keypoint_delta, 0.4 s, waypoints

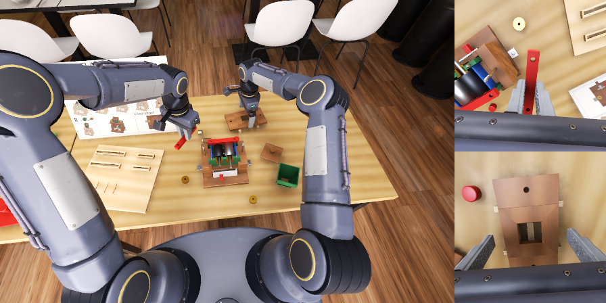R 82 682 621, 0 100 0, -27 0 96, 110. L -142 569 427, 0 100 0, -87 0 50, 15. Base. Camera 733, 0 84 54, 100 0 0

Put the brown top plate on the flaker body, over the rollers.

R500500500 L564482471518499500481499501 B500500500
